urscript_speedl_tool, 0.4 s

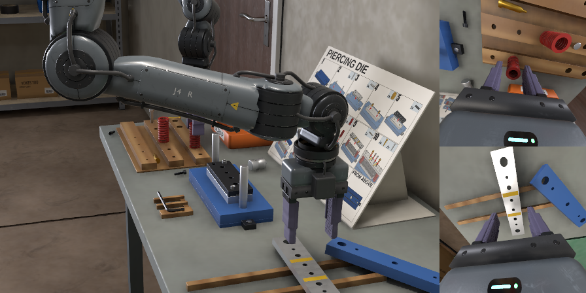R 155 510 963, 0 100 0, 97 -1 26, 61. L -53 532 1539, -1 100 0, -30 0 96, 44. Base. Camera 605, 0 35 94, 100 -1 0

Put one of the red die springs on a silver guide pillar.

speedl(in_tool([0.000, 0.000, 0.000, 0.00, 0.00, 0.00]), a=5) # right
rq_move(90) # right
speedl(in_tool([0.000, -0.001, 0.001, 0.00, 0.00, 0.00]), a=5) # left
rq_move(255) # left
set_base([0.000, 0.000, 0.000])
